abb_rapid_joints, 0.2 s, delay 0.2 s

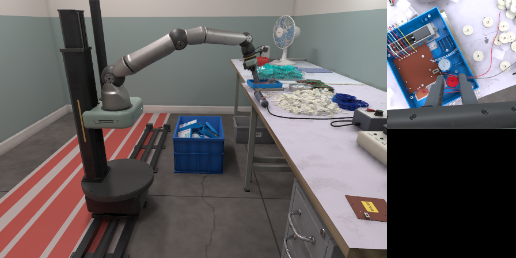R joints 3 57 38 47 -45 68 -137, 791 111 272, 34 -9 -94, -27 -96 0, 25. Torso joints 276. Base. Camera 509 -1316 561, -4 93 -38, 100 4 0
MoveAbsJ [3.3,57.4,38.2,46.9,-45.3,67.8,-137.2], vmax, fine, tool0;
g_MoveTo 25.0;
Set_torso [276.2];
Set_base [0.0,0.0,0.0];

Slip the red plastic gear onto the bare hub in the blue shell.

MoveAbsJ [3.2,51.9,39.1,48.8,-43.5,71.6,-136.6], vmax, fine, tool0;
g_MoveTo 45.0;
Set_base [0.0,-0.1,0.0];
